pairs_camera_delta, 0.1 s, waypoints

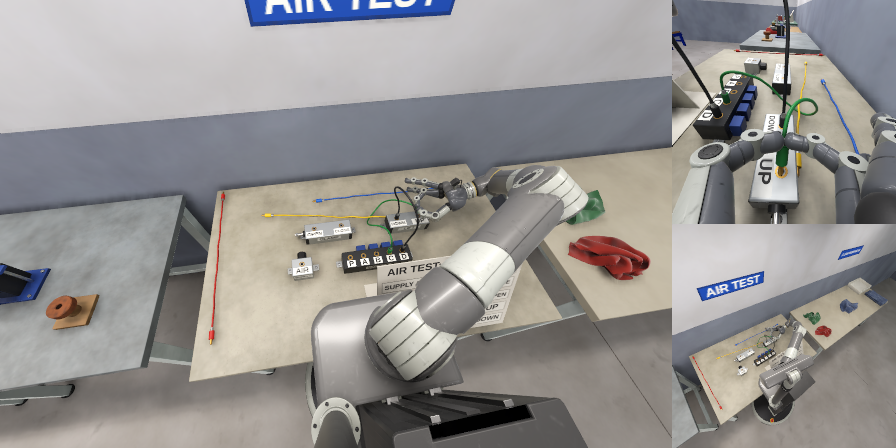R 308 -61 926, -92 32 24, -15 -83 53, 0, tips 0 -12 158, 30 114 165, 0 11 161, -30 114 165. Base. Camera 849, 0 -54 -84

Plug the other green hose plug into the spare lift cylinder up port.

position x=-10 y=+2 z=+2 rotation rx=-0.4 ry=+0.1 rz=-0.1 thumb thumb_x=+0 thumb_y=+7 thumb_z=-4 index index_x=+0 index_y=-4 index_z=+2 middle middle_x=+0 middle_y=-11 middle_z=-6 ring ring_x=+0 ring_y=-4 ring_z=+3 | base forward=+0 left=+0 turn_left=+0.0
